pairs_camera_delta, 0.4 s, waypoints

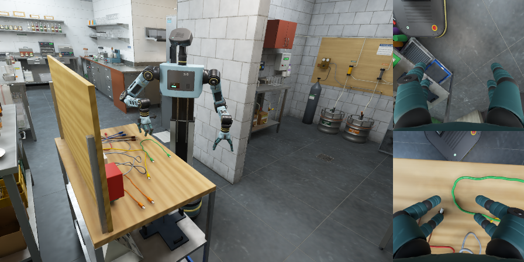R -365 17 1521, -5 92 39, 66 33 -68, 57, tips 19 -37 123, 19 36 122, -19 37 122, -19 -36 122. L 193 124 1548, -5 92 39, 100 7 -3, 112, tips 19 66 131, 19 -66 131, -19 -66 131, -19 66 131. Base. Camera 1540, 5 -92 -39

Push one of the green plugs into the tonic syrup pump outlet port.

R: position x=+30 y=+28 z=-87 rotation rx=+1.9 ry=-28.3 rz=-11.8 grip=-22 thumb thumb_x=+0 thumb_y=+11 thumb_z=-12 index index_x=+0 index_y=-10 index_z=-12 middle middle_x=+0 middle_y=-10 middle_z=-12 ring ring_x=+0 ring_y=+10 ring_z=-12 | L: position x=+0 y=+1 z=-1 rotation rx=-0.3 ry=+0.4 rz=+0.0 thumb thumb_x=+0 thumb_y=+0 thumb_z=+0 ring ring_x=+0 ring_y=+0 ring_z=+0 | base forward=+0 left=+0 turn_left=+0.0
